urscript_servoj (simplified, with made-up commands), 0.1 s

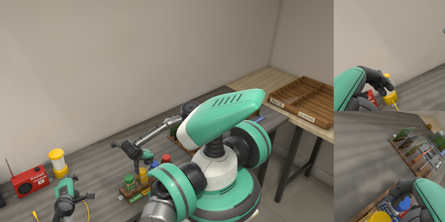R joints 98 -6 -98 85 80 -115 156, 395 80 120, -2 2 -100, 39 -92 -2, 62, tips 14 8 124, 24 84 125, 7 85 125, -10 41 61, -22 40 54. L joints 98 127 -98 125 142 -32 -42, 373 404 219, 41 -44 -80, -86 10 -50, 60, tips 15 -9 124, 24 -84 126, 6 -84 125, -10 -40 66, -22 -39 60. Torso joints 283. Base. Camera -481 623 1130, 65 -52 -56, -62 -78 0
right: servoj([1.7027, -0.1104, -1.7129, 1.4918, 1.3977, -2.0069, 2.7304])
right: rq_move(91)
right: set_thumb([0.014, 0.008, 0.124])
right: set_index([0.024, 0.084, 0.125])
right: set_middle([0.007, 0.085, 0.125])
right: set_ring([-0.010, 0.041, 0.061])
right: set_little([-0.022, 0.040, 0.054])
left: servoj([1.7126, 2.2238, -1.7135, 2.1813, 2.4867, -0.5561, -0.7399])
left: rq_move(96)
left: set_thumb([0.015, -0.009, 0.124])
left: set_index([0.024, -0.084, 0.126])
left: set_middle([0.006, -0.084, 0.125])
left: set_ring([-0.010, -0.040, 0.066])
left: set_little([-0.022, -0.039, 0.060])
set_torso([0.283])
set_base([0.000, 0.000, 0.0000])

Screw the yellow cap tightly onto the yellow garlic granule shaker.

right: servoj([1.7725, 0.1307, -1.6806, 1.7445, 1.4154, -1.8621, 2.7109])
right: rq_move(93)
right: set_thumb([0.015, 0.008, 0.124])
right: set_index([0.024, 0.085, 0.125])
right: set_middle([0.006, 0.085, 0.125])
right: set_ring([-0.010, 0.039, 0.065])
right: set_little([-0.022, 0.039, 0.058])
left: servoj([1.7089, 2.2244, -1.7064, 2.1860, 2.4840, -0.5539, -0.7337])
left: rq_move(97)
left: set_ring([-0.010, -0.041, 0.065])
left: set_little([-0.021, -0.039, 0.060])
set_torso([0.281])
set_base([0.000, 0.000, 0.0002])
